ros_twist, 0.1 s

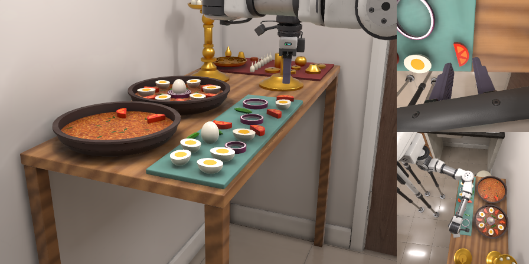R 597 -420 80, 1 0 -100, 36 -93 0, 31. Base. Camera 76 839 411, 52 -78 -35, -84 -54 -2

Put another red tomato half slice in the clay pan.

twist: {linear: {x: -0.004, y: 0.003, z: -0.113}, angular: {x: 0.00, y: 0.00, z: 0.00}}
gripper: {position: 0.031}
cmd_vel: {linear: {x: 0.000, y: 0.000}, angular: {z: 0.00}}
